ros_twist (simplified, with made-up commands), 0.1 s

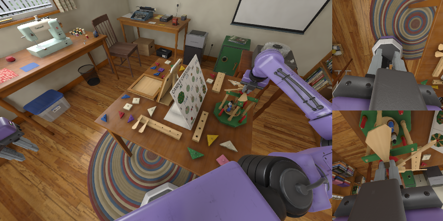R 379 -599 1001, 19 -34 -92, 83 56 -3, 11. L 400 329 1051, 0 0 -100, 50 -87 0, 27. Base. Camera 107 -29 1428, 57 -24 -79, -39 -92 0

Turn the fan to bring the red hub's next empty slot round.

right_twist: {linear: {x: 0.012, y: 0.009, z: 0.000}, angular: {x: 0.04, y: -0.02, z: -0.67}}
right_gripper: {position: 0.007}
left_twist: {linear: {x: 0.000, y: 0.000, z: 0.000}, angular: {x: 0.00, y: 0.00, z: 0.00}}
left_gripper: {position: 0.027}
cmd_vel: {linear: {x: 0.000, y: 0.000}, angular: {z: 0.00}}
